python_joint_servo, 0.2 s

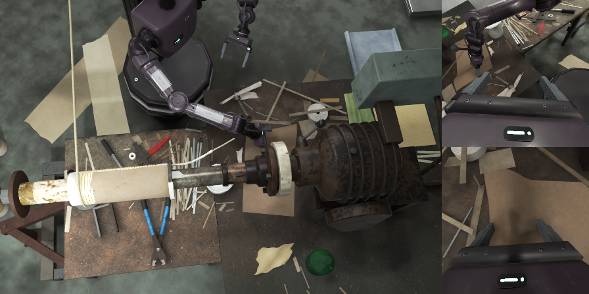R joints 75 16 -73 40 -50 -1 -119, 755 -72 17, 46 44 -77, 69 -72 0, 93. L joints 78 61 -51 132 -65 14 -101, 410 46 255, 25 -72 -65, -97 -12 -23, 110. Torso joints 280. Camera 964 -882 2060, -17 29 -94, 78 62 5
right.servo_j([1.303, 0.280, -1.279, 0.702, -0.875, -0.021, -2.074])
right.gripper.move(0.093)
left.servo_j([1.370, 1.065, -0.884, 2.300, -1.143, 0.239, -1.755])
left.gripper.move(0.110)
torso.move(0.280)

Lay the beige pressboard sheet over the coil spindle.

right.servo_j([1.300, 0.243, -1.301, 0.629, -0.881, -0.003, -2.095])
right.gripper.move(0.083)
left.servo_j([1.371, 1.061, -0.886, 2.294, -1.145, 0.240, -1.756])
torso.move(0.279)
